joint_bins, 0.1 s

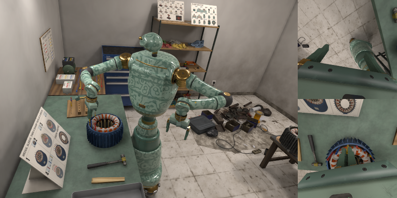R joints 73 39 -74 100 105 -116 125, 494 -204 1007, 12 -7 -99, -49 -87 0, 6. L joints 64 81 -64 128 119 -109 81, 338 359 1040, -1 -1 -100, 0 -100 1, 110. Torso joints 400. Base. Camera 1245 585 1772, -78 -38 -49, -49 86 11

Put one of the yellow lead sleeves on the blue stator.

125 128 128 127 124 131 126 0 128 128 128 128 128 128 128 255 128 128 128 128
